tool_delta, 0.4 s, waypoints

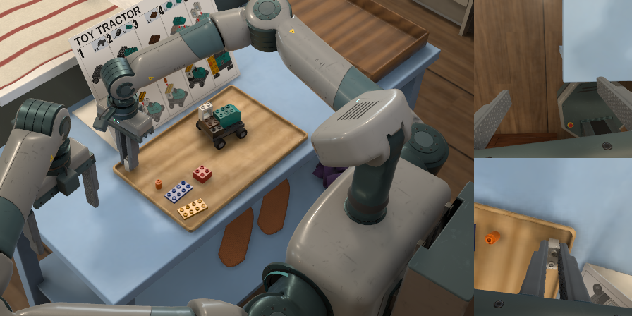R -213 1324 1189, 0 100 0, -80 0 60, 15. L -281 1110 840, 0 100 0, 61 0 79, 128. Camera 1358, 2 74 67, 100 -3 0

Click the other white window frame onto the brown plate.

R468481453500500507485 L500500500500500500500
